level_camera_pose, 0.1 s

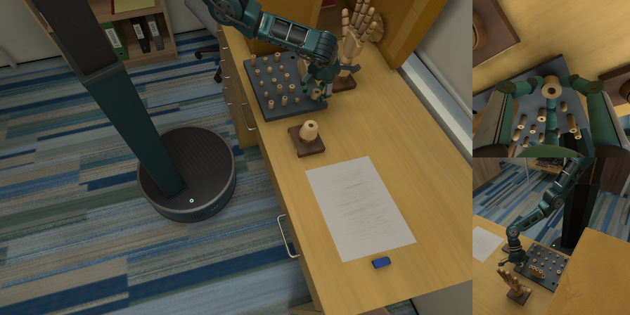R 257 709 646, 0 100 0, -65 0 -76, 30, tips 0 -23 152, 20 12 152, -20 12 152. Base. Camera 1512, -3 87 48, 100 3 0
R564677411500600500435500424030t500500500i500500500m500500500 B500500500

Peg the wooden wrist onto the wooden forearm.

R564673411500600500435500424015t500510496i487493494m514493493
